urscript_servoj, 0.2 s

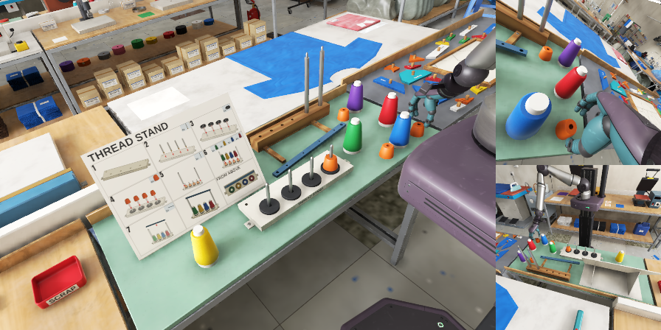R joints 67 70 23 95 -28 -11 -20, 462 -342 62, 0 0 -100, 96 -27 0, 52, tips 15 13 124, 24 80 125, 7 80 125, -10 40 66, -22 39 60. Torso joints 845. Base. Camera -110 528 690, 71 -29 -64, -46 -88 -11
servoj([1.1716, 1.2224, 0.4078, 1.6550, -0.4906, -0.1894, -0.3405])
rq_move(117)
set_thumb([0.015, 0.013, 0.124])
set_index([0.024, 0.080, 0.125])
set_middle([0.007, 0.080, 0.125])
set_ring([-0.010, 0.040, 0.066])
set_little([-0.022, 0.039, 0.060])
set_torso([0.845])
set_base([0.000, 0.000, 0.0000])

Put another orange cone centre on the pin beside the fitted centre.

servoj([1.1623, 1.2905, 0.3966, 1.6081, -0.4857, -0.2029, -0.3642])
rq_move(116)
set_thumb([0.015, 0.012, 0.124])
set_little([-0.021, 0.039, 0.060])
